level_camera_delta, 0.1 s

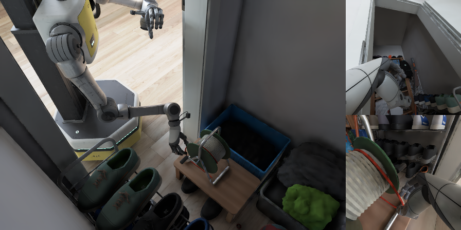R 28 1243 741, 51 84 -17, -45 9 -89, 26, tips 15 30 134, 25 72 136, 6 72 136, -11 73 131. L -110 662 985, 4 36 -93, -32 89 33, 53, tips 13 -16 134, 25 -85 136, 6 -86 135, -11 -87 131. Camera 1541, -3 79 62, 100 3 0

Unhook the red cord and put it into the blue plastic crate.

R500500500500500500495t501505500i500496500m500496500r500496500 L500500500500500500501t500500500i500500500m500500500r500500500
